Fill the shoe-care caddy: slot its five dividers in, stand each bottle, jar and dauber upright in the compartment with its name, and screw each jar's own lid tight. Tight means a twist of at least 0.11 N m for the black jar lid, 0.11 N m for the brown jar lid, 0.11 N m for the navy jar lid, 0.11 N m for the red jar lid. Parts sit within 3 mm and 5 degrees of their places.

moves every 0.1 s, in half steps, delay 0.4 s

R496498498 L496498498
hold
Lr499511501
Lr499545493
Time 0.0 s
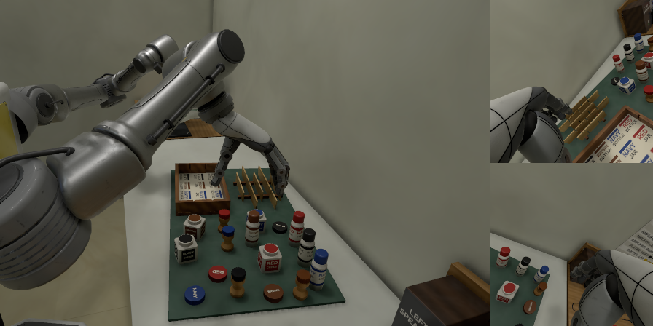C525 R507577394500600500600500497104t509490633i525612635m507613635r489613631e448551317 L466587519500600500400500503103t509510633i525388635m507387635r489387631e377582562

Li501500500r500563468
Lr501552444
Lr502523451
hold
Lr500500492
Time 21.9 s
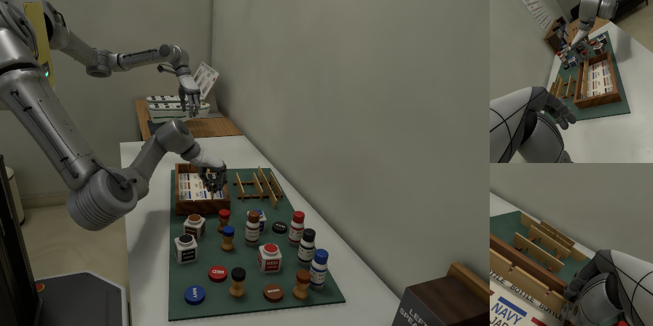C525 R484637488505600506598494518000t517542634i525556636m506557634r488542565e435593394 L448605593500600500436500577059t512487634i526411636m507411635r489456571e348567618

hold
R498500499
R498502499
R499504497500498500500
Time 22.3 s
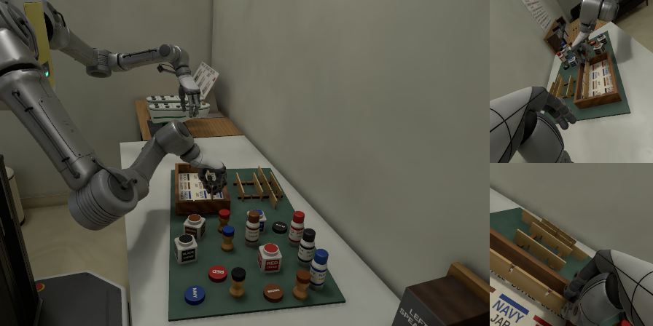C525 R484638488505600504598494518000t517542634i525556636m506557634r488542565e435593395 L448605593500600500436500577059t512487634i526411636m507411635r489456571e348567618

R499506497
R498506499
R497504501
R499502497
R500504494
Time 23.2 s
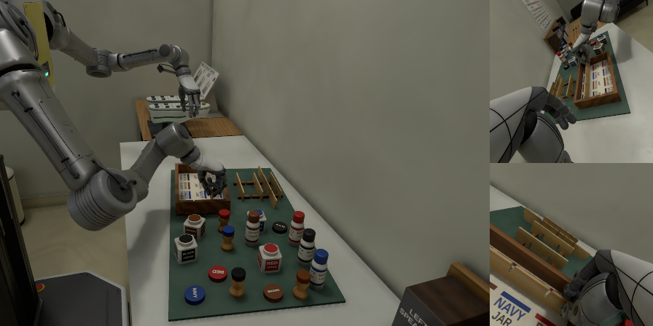C525 R484640488505600504598494519000t517542634i525556636m506557634r488542565e434593395 L448605593500600500436500577059t512487634i526411636m507411635r489456571e348567618

R498512499
R498508499
R498504499
hold
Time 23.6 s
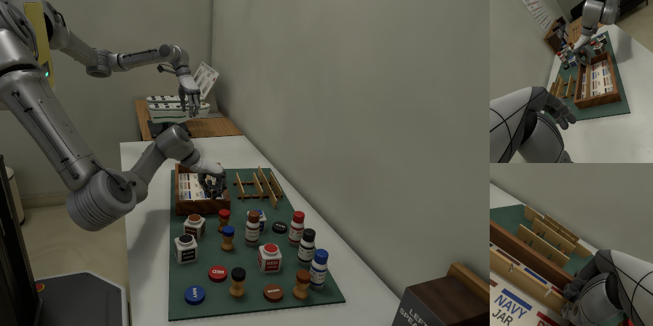C525 R484643488505600504598494519000t517542634i525556636m506557634r488542565e434594395 L448606593500600500436500577059t512487634i526411636m507411635r489456571e348568618

hold
R499502497t502510497i499494498m500497499r500499501
Rt500499500i500499500m500499500r500500499
Ri500501500m500501500r500501500
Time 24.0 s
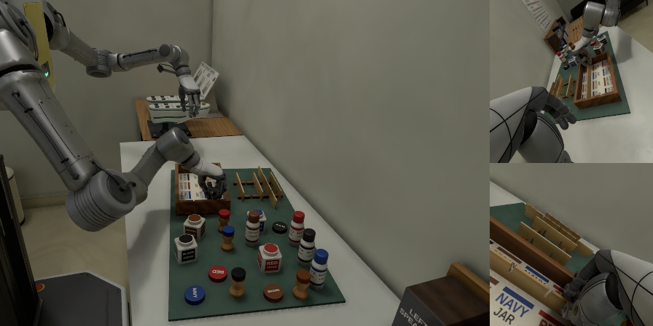C525 R484644488505600504598494519000t517542634i525556636m506557634r488542565e434594395 L448605593500600500436500577059t512487634i526411636m507411635r489456571e348568618

Rr500501500
Rt500500499i500501500m500501500
Rt500499500i500501500m500502500
Rt499496500i500506500m500506500
R499492497t499493500i500510500m500508500r501500503
R499476497t499495500i500508500r501501504
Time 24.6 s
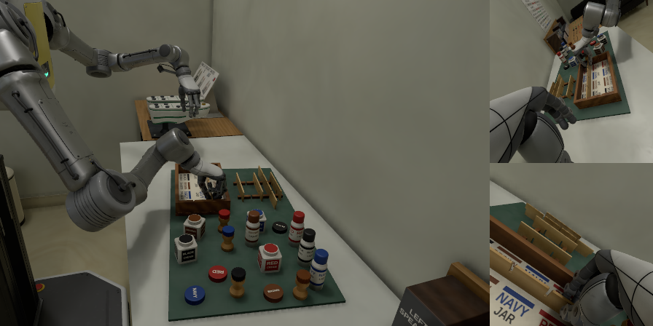C525 R484644488505600504598494519003t517539634i526558636m506558635r488542565e434594395 L448606593500600500436500577059t512487634i526411636m507411635r489456571e348568618

R504460499t500498500r501501504
R534454506m501501501r500501503
R566458511m501501501e547468523
R589472517497500501500e556462535
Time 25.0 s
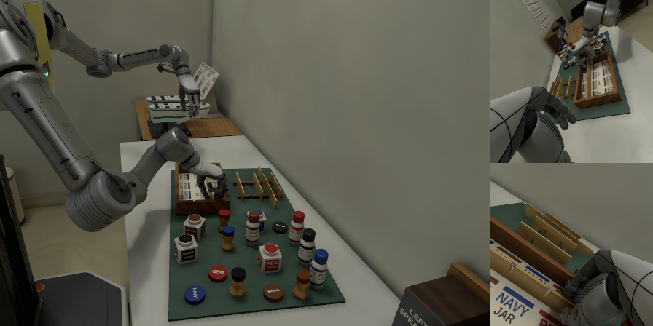C525 R484644488505600504598494519015t516534634i525565636m506565634r489542567e434594395 L448605593500600500436500577059t512487634i526411636m507411635r489456571e348568618

R600484519497500503500e553464542
R604492518497500503500e548466549
R604494518499500504500e547466553
R604496518499500502500e543466558
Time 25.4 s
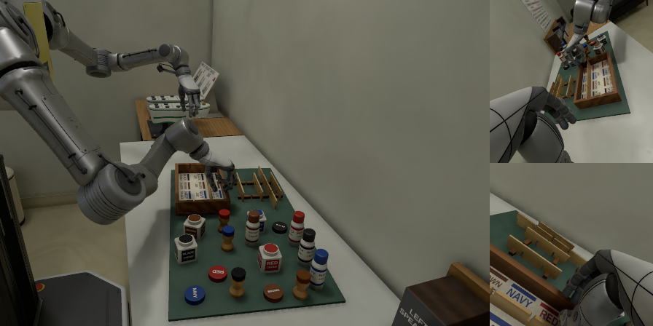C525 R495635491505600504598495519018t516534634i525568636m507567636r489543571e442588398 L448605593500600500436500577059t512487634i526411636m507411635r489456571e348567618

R604498518497500501500e541466563
R600504517e535468570
R590512515500500500500e526472569
R562520510
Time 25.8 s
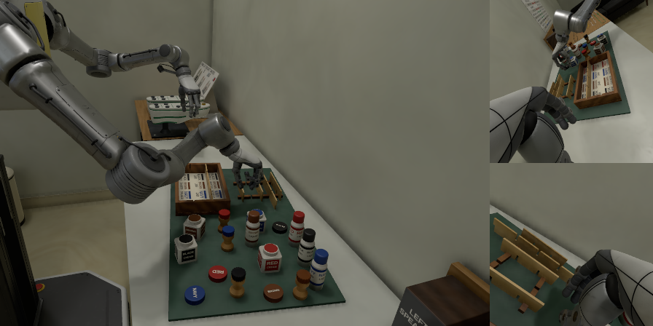C525 R514634494501600501598499519018t516534634i525568636m507567636r489543571e449583406 L448606593500600500436500577059t512487634i526411636m507411635r489456571e348567618

R535522504
R513514498
R503504499
hold
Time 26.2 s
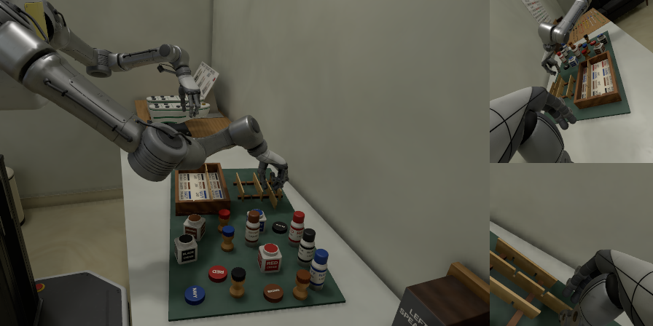C525 R535637498499600500598501519018t516534634i525568636m507567636r489543571e457575422 L448606593500600500436500577059t512487634i526411636m507411635r489456571e348567618

hold
R497508497t500501500i500499500m500499500
R495518496500502500500
R498524495
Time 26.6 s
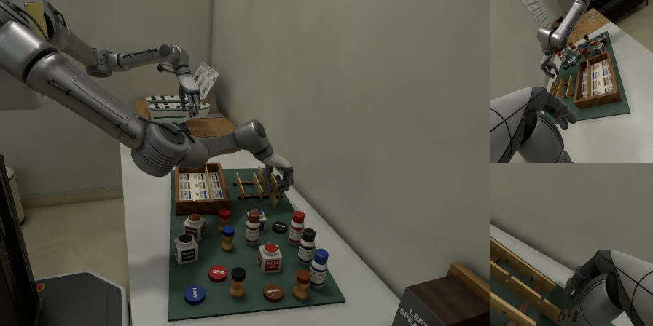C525 R537639499500600500598500519018t516534634i525568636m507567636r489543571e457576424 L448605593500600500436500577059t512487634i526411636m507411635r489456571e348567618

R499526497
R497524497
R497518497
hold
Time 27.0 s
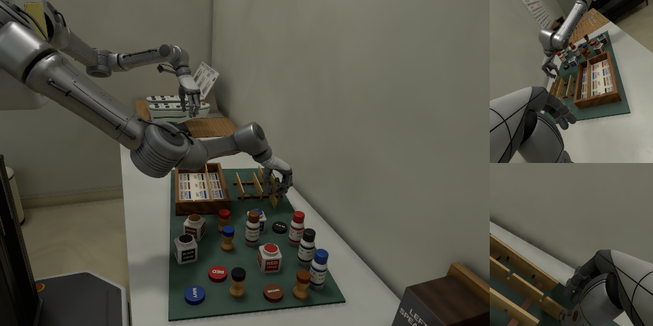C525 R537642498500600500598500518016t516535634i525567636m507567636r489543571e456577425 L448606593500600500436500577059t512487634i526411636m507411635r489456571e348567618

R499502497
hold
hold
Rt500501500i500497500m500498500
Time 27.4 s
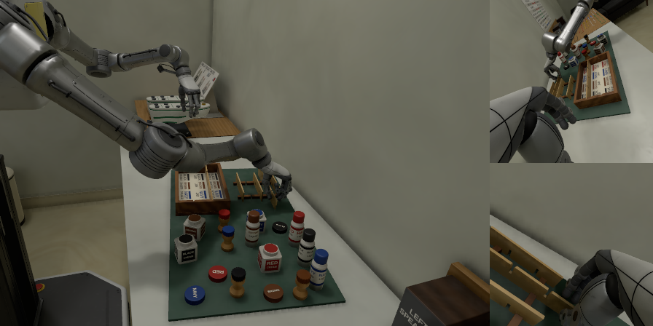C525 R537646498500600500598500518016t516535634i525567636m507566636r489543571e455578426 L448606593500600500436500577059t512487634i526411636m507411635r489456571e348567618

R498500499t501504501i500494500m500494500
Ri500494500
Rt501505500i500493500m500494500
R497498497t501506500i500493500m500494500
Rt501506499m500494499
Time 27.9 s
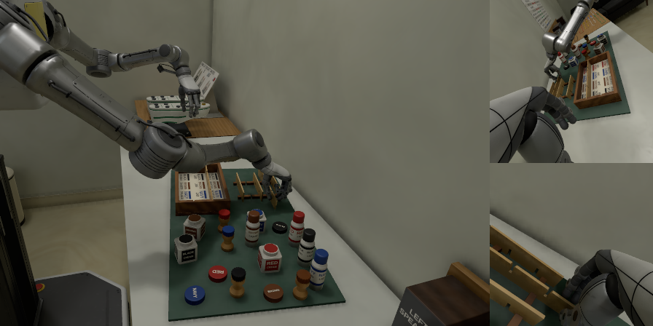C525 R537647498500600500598500518014t516535634i526565636m507565636r489543571e455578426 L448606593500600500436500577059t512487634i526411636m507411635r489456571e348567618

Rt500502499i500497499m500499499
Rt501510496i498494497m499496497r500500499
Rt502518493i498492496m499493496r500500497
R499498497t503523491i498492496m499492496
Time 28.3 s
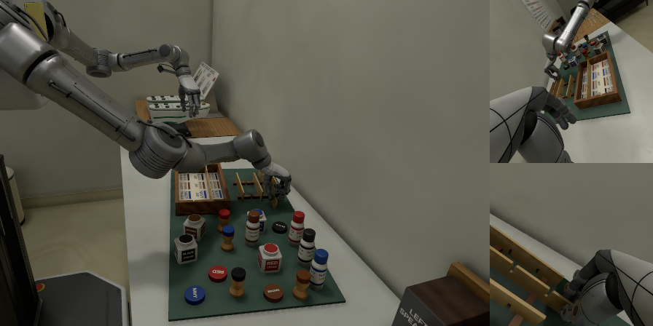C525 R537647498500600500598500518002t517540635i526558637m507558636r489543571e455579426 L448606593500600500436500577059t512487634i526411636m507411635r489456571e348567618

Rt502523491i498492496m499494497r500500497
R499494497t502522491i498492496r500500497
R499480497t502521492i498492496r500500497
R497462497t502521492i498492496r500501497
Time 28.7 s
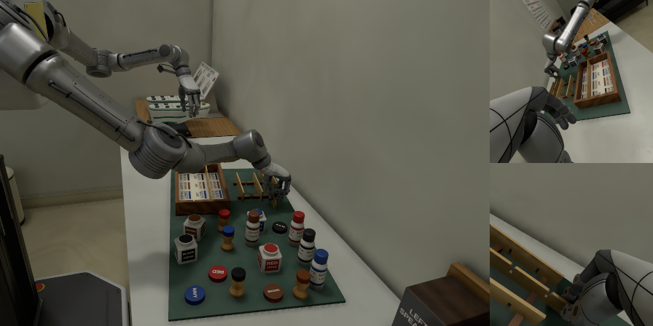C525 R537647498500600500598500518000t517540635i526555636m507556634r489543569e455579426 L448606593500600500436500577059t512487634i526411636m507411635r489456571e348567618

R487438495t502521492i497492496r500501497
R471420492t502521492i497492496r500501497e515480459
R443420488t502521492r500501497e507486445
R419432482500500500500t502521492i498493496e496498439
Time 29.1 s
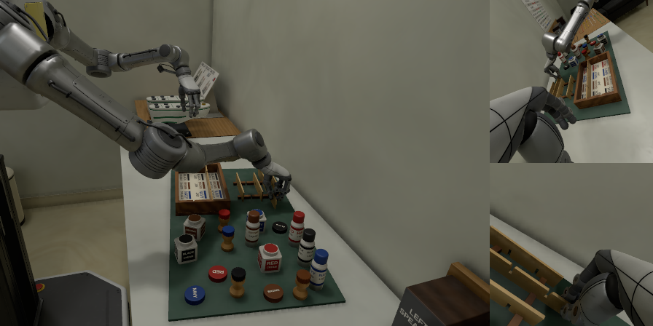C525 R537645498500600500598500518000t517540634i526555636m506555634r489544565e455578425 L448606593500600500436500577059t512487634i526411636m507411635r489456571e348567618

R401452480501500498500t502521492i498493496r500501499
R393468479t502521492i498493496r500501499
R388482479500500500500t502521492i498493496
R389490477499500497500t501522491i498493496e468526459
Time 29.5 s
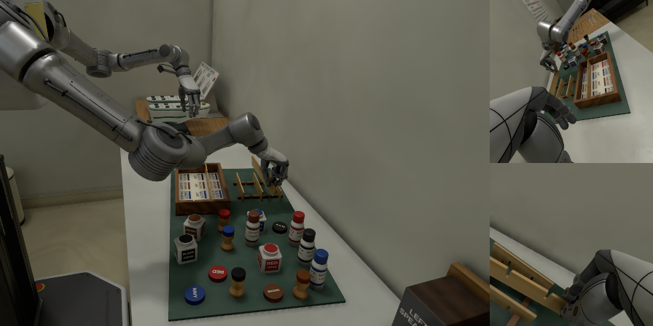C525 R529630497501600500598499518000t517540634i525554636m506556634r489545561e456576413 L448605593500600500436500577059t512487634i526411636m507411635r489456571e348567618

R387498479t501522491i499493496e467526463
R385500478500500500500t501521491i499493496e463528468
R385502478500500500500t501521492i498493496e459532473
R387506479t501521492i498493496e457532476
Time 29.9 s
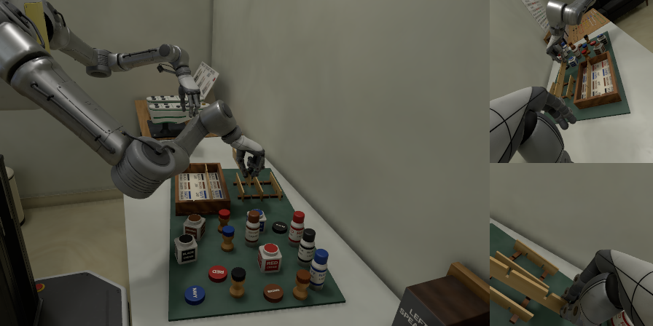C525 R508624493504600501598496518000t517540634i525554636m506556634r489546560e449582402 L448605593500600500436500577059t512487634i526411636m507411635r489456571e348567618

R393516479500500500500t501522492e456534480
R404524483500500500500t501522492e455532484
R436534488t501522492e465524490
R469536493t501522492
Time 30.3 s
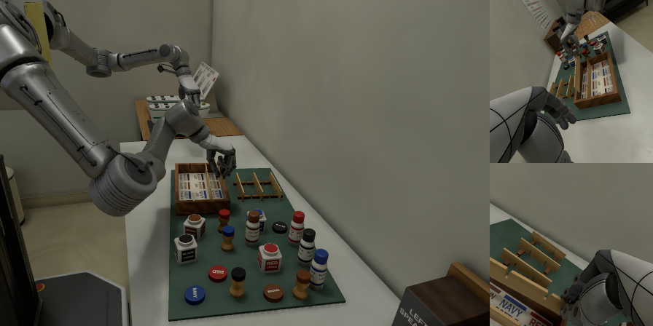C525 R485624489506600501598494518000t517540634i525554636m506556634r489546560e441588395 L448605593500600500436500577059t512487634i526411636m507411635r489456571e348567618

R491526497t501522492m500494498
Rt501522492
Rt500522491m500494497
Rt500522492
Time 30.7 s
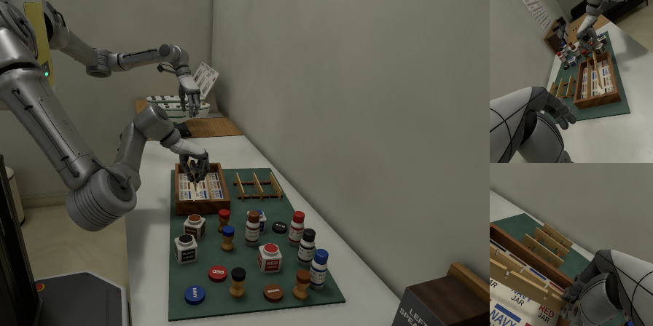C525 R469628486507600502598493518000t517540634i526554635m506556634r489546560e434593393 L448605593500600500436500577059t512487634i526411636m507411635r489456571e348567618

Rr499499503
Ri498495498
hold
Rr500498502
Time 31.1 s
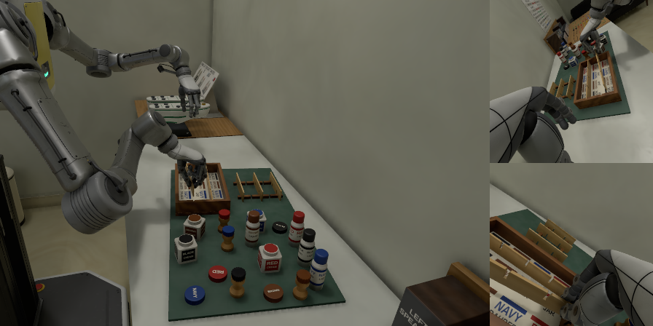C525 R468631486506600501598494518000t517540634i526554636m507556635r489546560e433594392 L448606593500600500436500577059t512487634i526411636m507411635r489456571e348567618

hold
hold
Ri499495498r500498502
hold
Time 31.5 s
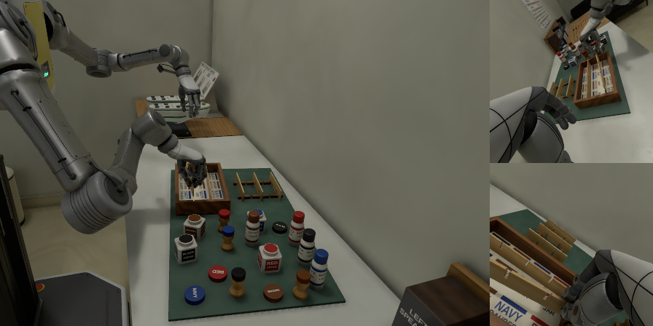C525 R468631486506600501598494518000t517540635i525554636m507556635r488545563e433594392 L448606593500600500436500577059t512487634i526411636m507411635r489456571e348567618

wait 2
R503502499501510504500
R507506498501518509500
hold
R500500500501504503500
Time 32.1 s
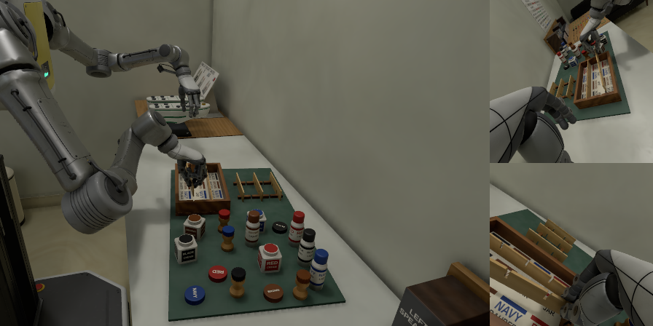C525 R468631486506600501598494518000t517541635i526554636m507557635r488542566e433594392 L448606593500600500436500577059t512487634i526411636m507411635r489456571e348567618

R501498498
hold
hold
hold
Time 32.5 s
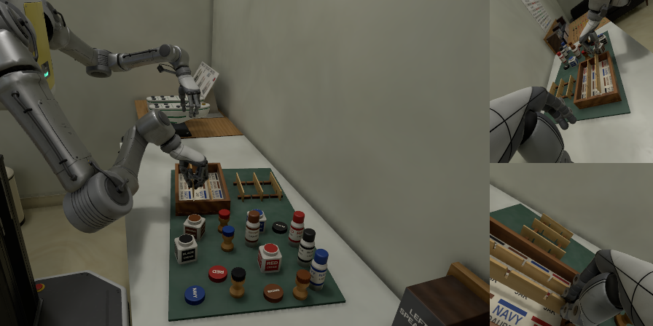C525 R469632486502600501599498510000t517541635i526555636m507557635r488542566e432595395 L448606593500600500436500577059t512487634i526411636m507411635r489456571e348567618

R499504497502502501500
R499508497504502499500
R497510497504500499500
R497510497504500499500
R500510494
R500508494502500501500
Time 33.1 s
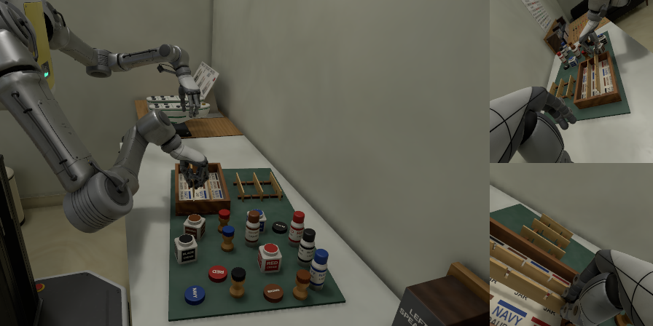C525 R469633486502600502600498510000t517541635i526555636m507557635r488542566e432595395 L448606593500600500436500577059t512487634i526411636m507411635r489456571e348567618

R499506496500500500500
R499506497498500499500
R498508499496500499500
R497510501
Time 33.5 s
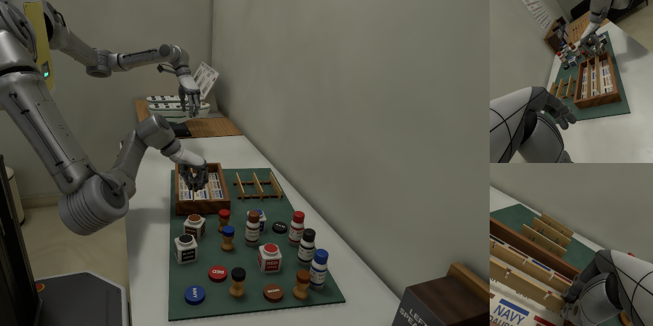C525 R469635486502600504600498509000t517541635i526555636m507557635r488542566e430596393 L448605593500600500436500577059t512487634i526411636m507411635r489456571e348567618

R497508501498500499500
R498504499
hold
hold
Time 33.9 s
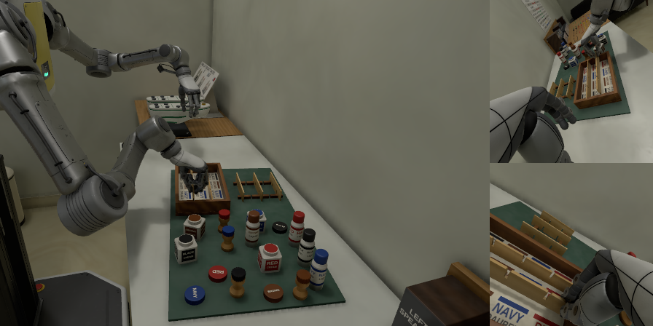C525 R469637485502600502600498509000t517541635i526555636m507557635r488542566e430596394 L448605593500600500436500577059t512487634i526411636m507411635r489456571e348567618

hold
R498500499
R498504499
R498508499
R498506499
R498504499e508496503
